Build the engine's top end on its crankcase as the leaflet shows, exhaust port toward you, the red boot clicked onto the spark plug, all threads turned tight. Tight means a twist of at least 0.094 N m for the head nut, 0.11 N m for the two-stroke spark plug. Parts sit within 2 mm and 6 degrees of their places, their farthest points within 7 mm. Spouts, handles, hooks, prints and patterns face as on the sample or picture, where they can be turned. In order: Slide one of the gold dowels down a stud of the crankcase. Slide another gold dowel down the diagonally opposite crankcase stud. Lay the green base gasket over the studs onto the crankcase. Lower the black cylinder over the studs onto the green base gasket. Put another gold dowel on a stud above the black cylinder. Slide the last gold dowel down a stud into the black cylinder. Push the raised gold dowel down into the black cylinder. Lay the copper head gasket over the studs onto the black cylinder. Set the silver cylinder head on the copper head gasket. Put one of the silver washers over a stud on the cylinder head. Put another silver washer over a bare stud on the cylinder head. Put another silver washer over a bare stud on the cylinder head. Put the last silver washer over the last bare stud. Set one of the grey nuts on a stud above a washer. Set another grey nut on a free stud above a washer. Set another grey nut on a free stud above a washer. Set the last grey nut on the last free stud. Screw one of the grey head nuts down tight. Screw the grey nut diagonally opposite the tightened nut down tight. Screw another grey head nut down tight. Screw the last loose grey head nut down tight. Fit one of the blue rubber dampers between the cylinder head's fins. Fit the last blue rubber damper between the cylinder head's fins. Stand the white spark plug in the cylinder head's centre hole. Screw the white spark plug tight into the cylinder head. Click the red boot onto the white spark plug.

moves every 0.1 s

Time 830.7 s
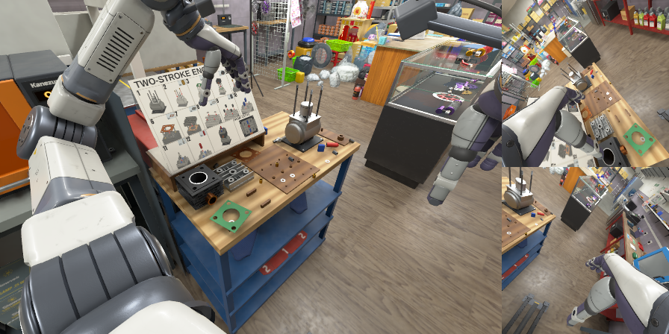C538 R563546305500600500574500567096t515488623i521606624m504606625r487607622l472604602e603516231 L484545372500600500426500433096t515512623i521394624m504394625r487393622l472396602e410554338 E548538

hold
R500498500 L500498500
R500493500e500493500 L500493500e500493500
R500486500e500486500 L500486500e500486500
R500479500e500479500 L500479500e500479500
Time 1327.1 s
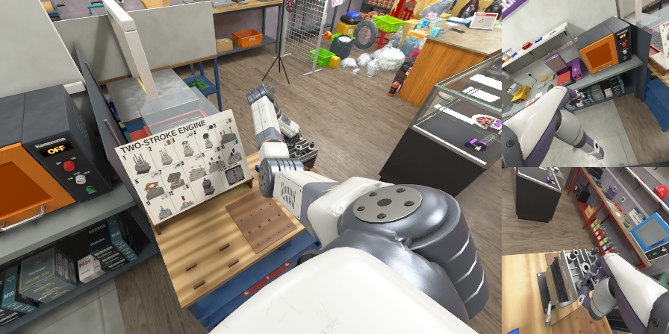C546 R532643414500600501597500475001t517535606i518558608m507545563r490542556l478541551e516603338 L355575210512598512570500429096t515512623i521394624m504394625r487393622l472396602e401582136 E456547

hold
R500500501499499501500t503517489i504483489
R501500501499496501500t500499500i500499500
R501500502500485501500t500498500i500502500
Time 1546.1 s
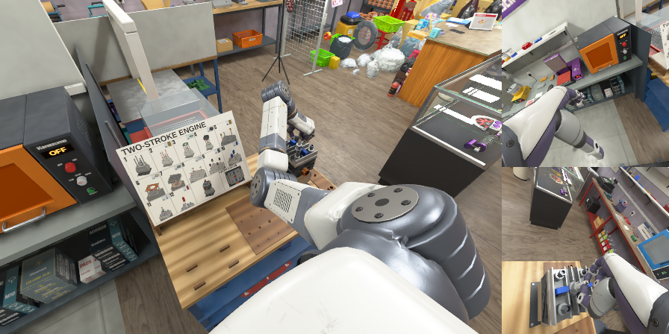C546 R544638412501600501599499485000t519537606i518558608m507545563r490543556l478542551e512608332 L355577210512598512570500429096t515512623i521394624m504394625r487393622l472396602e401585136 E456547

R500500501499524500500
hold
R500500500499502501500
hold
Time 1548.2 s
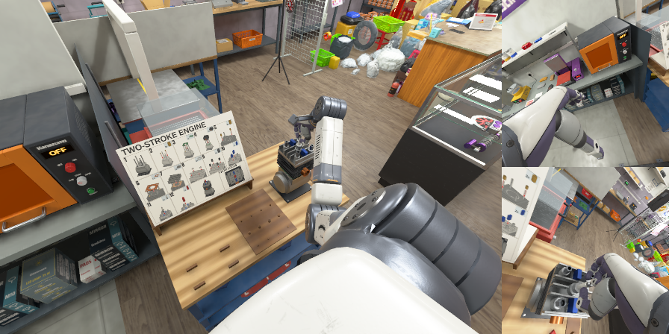C546 R544638413502600500463501593007t518531606i518563608m506543574r490540565l478539559e547623318 L355577210512598512570500429096t515512623i521394624m504394625r487393622l472396602e401585136 E456547

R500500501499441502500
R500500501499441501500
R499500501499441501500e520459538
R499500501499442501500
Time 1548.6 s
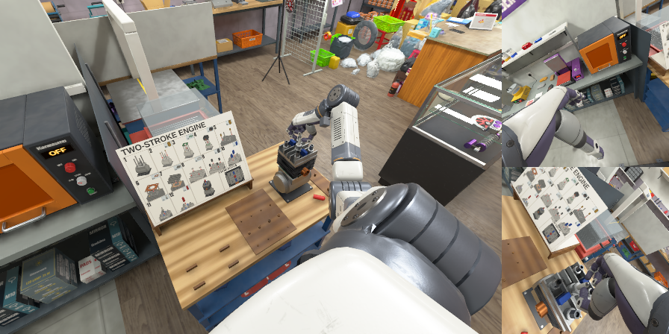C546 R543638413502600500408501540007t518531606i518563608m506543574r490540566l478539559e558611329 L355577210512598512570500429096t515512623i521394624m504394625r487393622l472396602e401585136 E456547

R499499500499449501500
R501499499499460501500
R501499499500476501500
hold
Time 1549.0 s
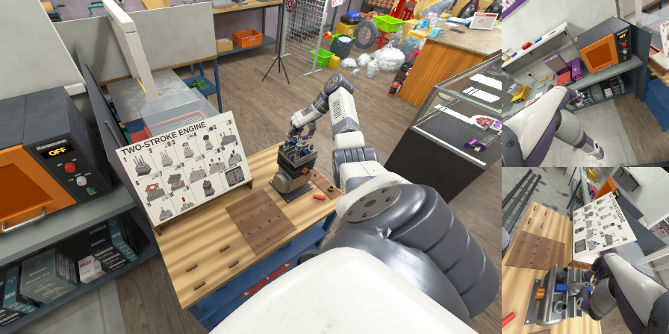C547 R543638413500600500401500489008t517531606i518563608m506543574r490540566l478539559e559597341 L355577209512598512570500429096t515512623i521394624m504394625r487393622l472396602e401585136 E456547

R500499499500498500500
R500500499
hold
Rt500505500i501495500
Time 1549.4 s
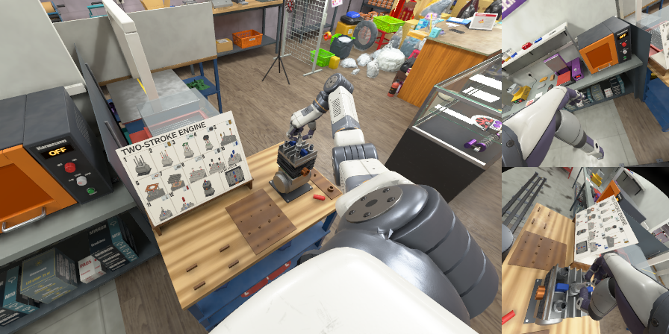C546 R543638413500600500401500484007t517531606i518563608m506543574r490540566l478539559e559596342 L355577210512598512570500429096t515512623i521394624m504394625r487393622l472396602e401585136 E456547

R500501501500501500500
R500500500500502500500i501495500
R500500500500502500500t500497500i500495500
R499500500500509500500t500497500i500495500
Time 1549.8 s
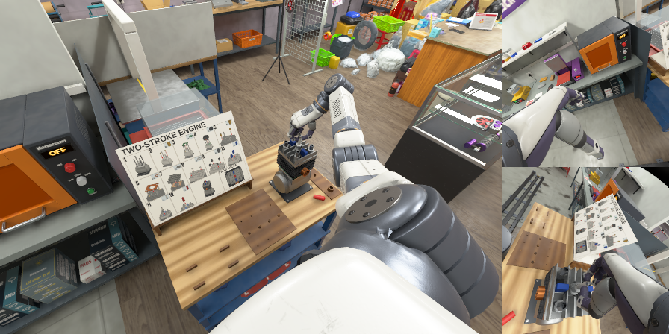C546 R543638413500600500401500487002t517533606i519557609m506544574r490540566l478539559e559597341 L355577210512598512570500429096t515512623i521394624m504394625r487393622l472396602e401585136 E456547

R499500501500520500500t501504498i501495497
R501500500500535500500t502518490i504484488m500500498r500500498l501500498
R502500500500547500500t504529481i506477479m500500497r500500497e496542466
R502500500500556500500t505530477i507475476m500500497l501501497
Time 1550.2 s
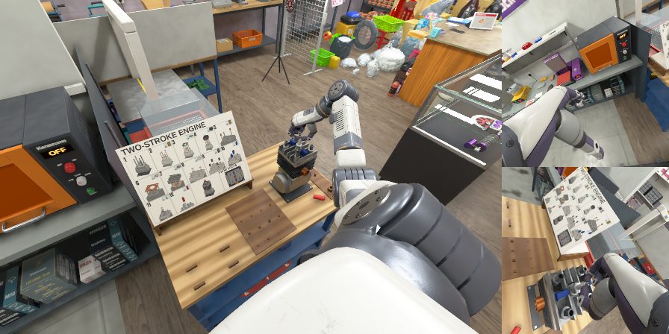C547 R543638413500600500406500534000t517534606i519555608m506544572r490540564l479539558e560607333 L355577209512598512570500429096t515512623i521394624m504394625r487393622l472396602e401585136 E456547

R502500499500559499500t505531476i507472475m500500497r500500497
R501500499500559499500m500500497r500500497l501500498e476535466
R501500499500559499500m500500497r500500497l500500498
R500500499500559500500i508471473m500500497r500500497l500500498
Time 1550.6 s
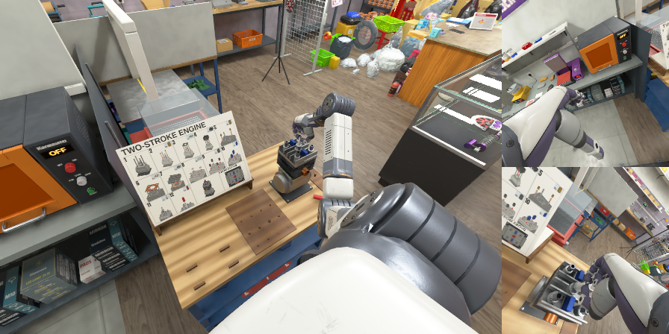C546 R544638413500600500457500590000t517536606i519557608m506544568r490540560l479540555e551621320 L355577210512598512571500429096t515512623i521394624m504394625r487393622l472396602e401585136 E456547

R500500499500558500500e458517485
R500500499500559499500m500500497r500501497l500501498
R499500499499559499500
R499500499499559499500m500500497l500501498
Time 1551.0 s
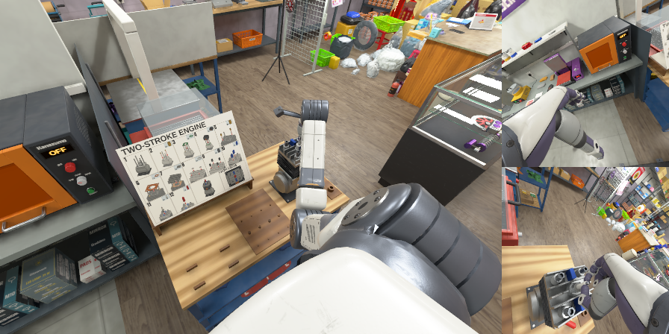C546 R545638412500600500524500597000t517536606i518557608m506544565r491541558l479541553e535626315 L355577210512598512570500429096t515512623i521394624m504394625r487393622l472396602e401584136 E456547

R499500499499559500500m500501498r499501499
R499500499499559500500
R498500499499559500500
R498500499499559499500r500501499l500501499
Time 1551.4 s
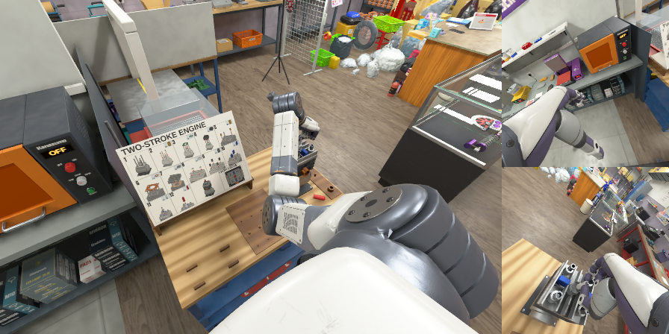C546 R545638412499600501585500553000t517536606i518557608m506545563r490542557l478541552e519620321 L355577210512598512570500429096t515512623i521394624m504394625r487393622l472396602e401584136 E456547

R498500499499559499500
R498500500499554500500
R499500500499546500500
R499499500500532500500e493468524
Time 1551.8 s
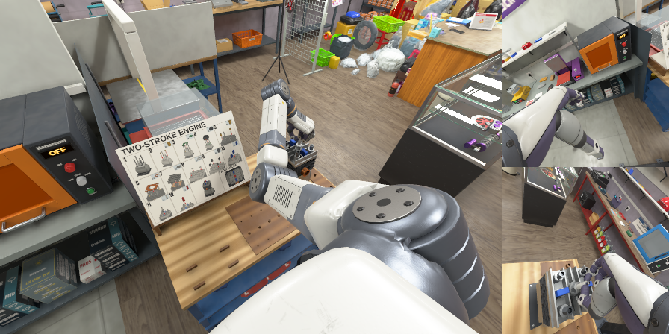C547 R544638412501600500598499479000t517537606i518557608m506545563r490542556l478542551e512606334 L355577210512598512570500429096t515512623i521394624m504394625r487393622l472396602e401584136 E456547

R499499500500516500500
hold
R500499500500501501500
hold
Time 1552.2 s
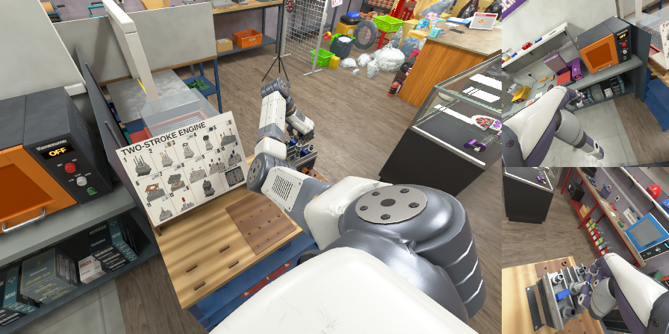C547 R544638412501600500595499470000t517537606i518557608m506545563r490542556l478542551e510602337 L355577210512598512570500429096t515512623i521394624m504394625r487393622l472396602e401585136 E456547

hold
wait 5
R499499500500499501500t503517489i504482489
R499498500500496501500t500499500i500499500
R499499500500486501500t500498500i500502500
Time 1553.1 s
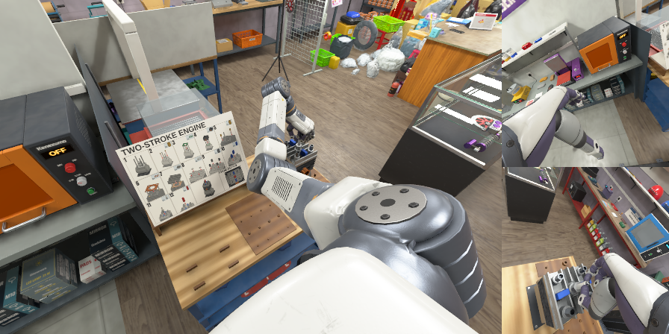C547 R544638412500600500596500473001t517535607i518557609m506545563r490542556l478542551e510602337 L355577210512598512570500429096t515512623i521394624m504394625r487393622l472396602e401585136 E456547

R500499500500473500500t500496500i499504500
R501500500500458500500t500495500i499506499m500499503r500499502l500499501
R501500500500448500500m500500506r500497503l501497503
R502500500500443500500t501498500i500502499m500500506r500498506l500499504
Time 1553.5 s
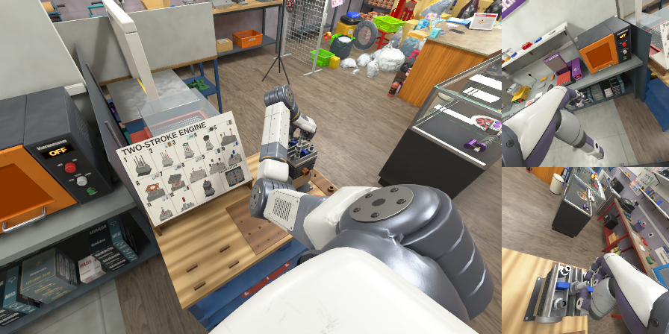C546 R544638412500600499596500529008t517530607i518564608m506544567r490540558l478540553e511613327 L355577210512598512570500429096t515512623i521394624m504394625r487393622l472396602e401585136 E456547

R502500500500442500500t501500500m500500506l500499503e529535469
R502500501500442500500i500499500m500499505r500500503l501499505e543530475
R501500501500441500500t500501500m500500502r500500502
R501500502500441501500m500500502r500500502l501500504
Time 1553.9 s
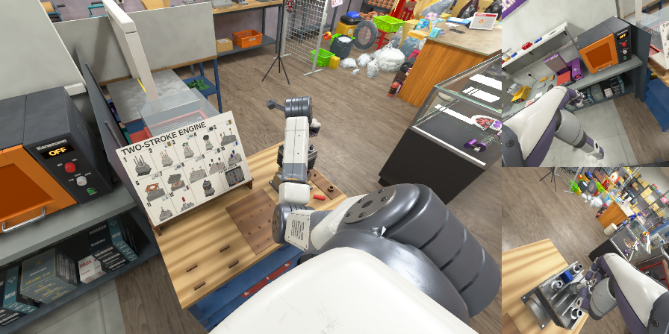C546 R544638412501600499557500582007t518531607i518563608m506543572r490540563l479539558e524624318 L355577210512598512570500429096t515512623i521394624m504394625r487393622l472396602e401585136 E456547

R501500502500441501500m500500502r500500502l500500502
R501500502500442501500r500500502
R500500501500441501500r500500502
R500500501500441501500
